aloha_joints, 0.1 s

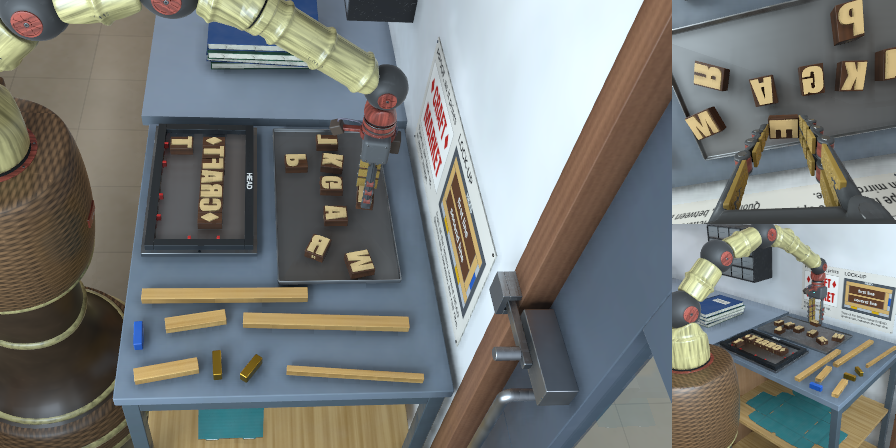R joints 2 46 18 57 0 58 5, 794 -22 71, 0 0 -100, 12 99 0, 49. Torso joints 252. Base. Camera 573 -1047 1197, 10 63 -77, 99 -5 9
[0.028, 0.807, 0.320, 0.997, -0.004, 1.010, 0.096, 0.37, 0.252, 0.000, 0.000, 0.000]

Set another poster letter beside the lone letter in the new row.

[0.014, 0.665, 0.367, 1.128, -0.004, 0.974, -0.057, 0.30, 0.253, 0.000, 0.000, 0.000]
